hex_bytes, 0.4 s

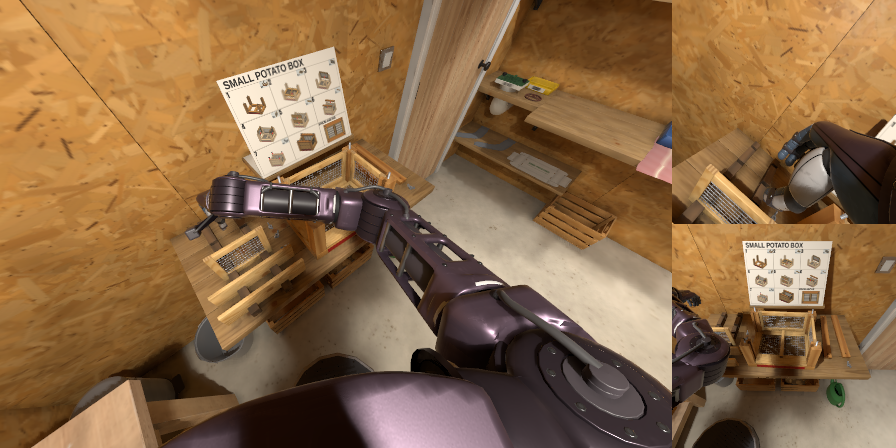R -288 436 324, -21 98 5, -70 -19 69, 36, tips 12 15 105, 17 64 105, 3 64 105, -10 64 102, -23 66 92. Base. Head -11 54. Camera 755, 0 81 58, 100 0 0

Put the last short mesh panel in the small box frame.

7FB8058038008008008D5800800800800800800800800800800800800800800800705B2B751800800
